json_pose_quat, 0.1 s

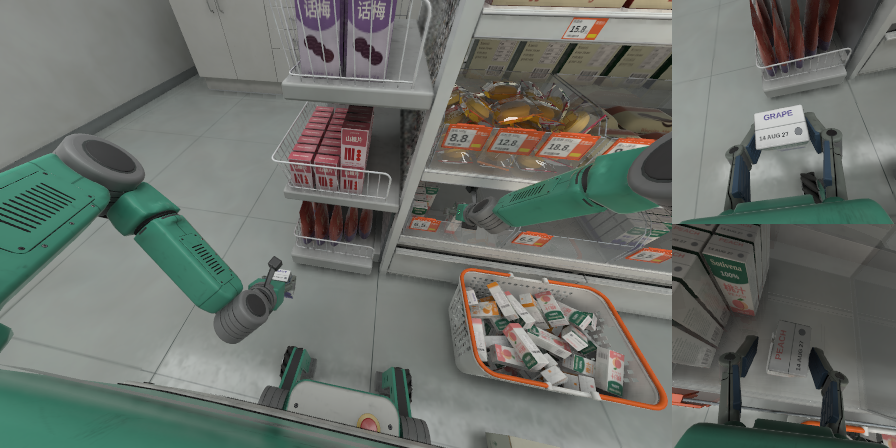R 721 -314 239, 71 -1 -71, -1 -100 0, 62. L 377 213 230, 71 0 -71, 0 -100 0, 47. Base. Head 10 50. Camera 119 13 820, 63 11 -77, 17 -98 0
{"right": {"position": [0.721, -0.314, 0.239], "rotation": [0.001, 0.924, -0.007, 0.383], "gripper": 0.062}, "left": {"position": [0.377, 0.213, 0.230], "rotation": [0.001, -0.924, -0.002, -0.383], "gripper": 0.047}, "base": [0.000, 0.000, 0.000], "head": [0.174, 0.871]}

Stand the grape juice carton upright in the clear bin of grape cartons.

{"right": {"position": [0.695, -0.315, 0.264], "rotation": [0.002, 0.923, -0.007, 0.384]}, "left": {"position": [0.377, 0.213, 0.231], "gripper": 0.045}, "head": [0.172, 0.872]}
